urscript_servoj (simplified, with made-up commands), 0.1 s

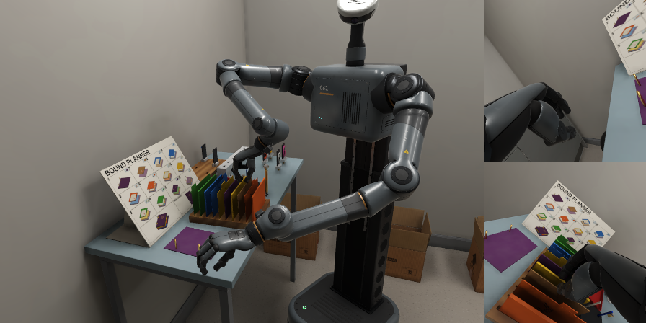R joints 89 61 -100 124 -121 97 -39, 429 -186 166, 5 -7 -100, 54 -83 9, 7, tips 17 35 123, 25 59 125, 6 59 125, -13 40 66. L joints 38 25 -53 63 -8 -12 65, 734 38 79, 42 -28 -86, -81 32 -50, 26, tips 17 -26 124, 25 -68 125, 6 -68 125, -14 -68 121. Torso joints 757. Base. Camera 1095 661 639, -58 -74 -35, -77 63 -5
right: servoj([1.5536, 1.0589, -1.7437, 2.1571, -2.1144, 1.6888, -0.6731])
right: rq_move(235)
right: set_thumb([0.017, 0.035, 0.123])
right: set_index([0.025, 0.059, 0.125])
right: set_middle([0.006, 0.059, 0.125])
right: set_ring([-0.013, 0.040, 0.066])
left: servoj([0.6620, 0.4344, -0.9224, 1.0961, -0.1453, -0.2053, 1.1421])
left: rq_move(186)
left: set_thumb([0.017, -0.026, 0.124])
left: set_index([0.025, -0.068, 0.125])
left: set_middle([0.006, -0.068, 0.125])
left: set_ring([-0.014, -0.068, 0.121])
set_torso([0.757])
set_base([0.000, 0.000, 0.0000])

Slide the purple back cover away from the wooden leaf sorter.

right: servoj([1.5588, 1.0432, -1.7448, 2.1247, -2.1113, 1.6959, -0.6964])
right: rq_move(237)
right: set_thumb([0.017, 0.035, 0.124])
right: set_ring([-0.013, 0.040, 0.067])
left: servoj([0.6626, 0.4340, -0.9225, 1.0939, -0.1447, -0.2041, 1.1420])
left: rq_move(187)
left: set_ring([-0.015, -0.068, 0.121])
